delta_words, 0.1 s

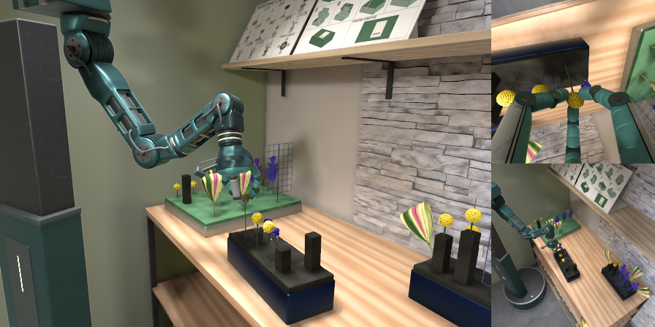R -2 276 858, 23 93 29, 14 -32 94, 18, tips 0 -16 149, 16 9 150, -16 9 150. Base. Camera 489, 0 21 98, 100 -1 0

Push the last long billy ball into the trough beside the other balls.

R down 15 close 15t500505498i489490493m511490493 B500500500
